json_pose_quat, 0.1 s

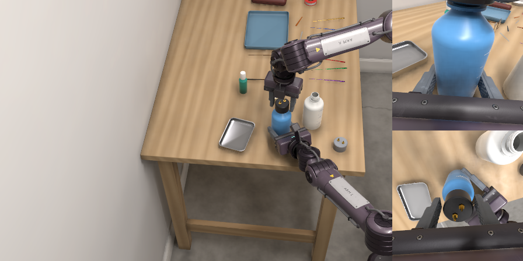R 539 -398 151, 0 0 -100, -90 43 0, 55. L 540 -400 35, 31 -90 -31, -95 -33 0, 62. Camera 732 727 1450, 5 -63 -78, -100 2 -8
{"right": {"position": [0.539, -0.398, 0.151], "rotation": [0.001, 0.536, -0.844, -0.001], "gripper": 0.055}, "left": {"position": [0.540, -0.400, 0.035], "rotation": [0.341, 0.659, -0.470, 0.479], "gripper": 0.062}}

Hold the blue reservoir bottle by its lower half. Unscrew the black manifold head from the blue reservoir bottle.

{"right": {"position": [0.538, -0.399, 0.150], "rotation": [0.001, 0.307, -0.952, -0.002]}, "left": {"rotation": [0.341, 0.659, -0.471, 0.478], "gripper": 0.052}}
